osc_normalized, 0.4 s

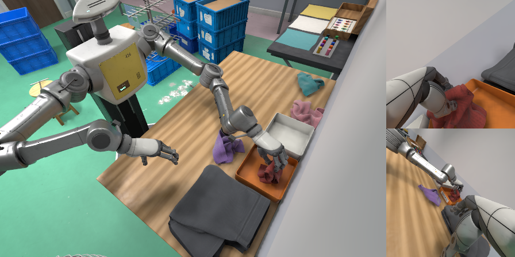R 555 -244 958, 14 11 -98, 77 61 18, 104, tips 9 -10 133, 25 112 135, 6 113 135, -12 113 132. L 915 10 881, 46 -10 -88, -86 18 -47, 11, tips 17 -39 133, 25 -65 136, 6 -66 135, -11 -62 132. Base. Camera 917 -448 1601, -41 47 -78, 80 59 -7

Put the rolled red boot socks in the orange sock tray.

[0.000, 0.000, 0.000, 0.000, 0.000, 0.000, -1.00, 0.000, 0.000, 0.000, 0.000, 0.000, 0.000, 0.000, 0.000, 0.000, 0.000, 0.000, 0.000, 0.075, 0.003, -0.078, -0.016, -0.100, -0.002, 0.99, 0.000, 0.000, 0.000, 0.000, 0.000, 0.000, 0.000, 0.000, 0.000, 0.000, 0.000, 0.000, 0.000, 0.000, 0.000]
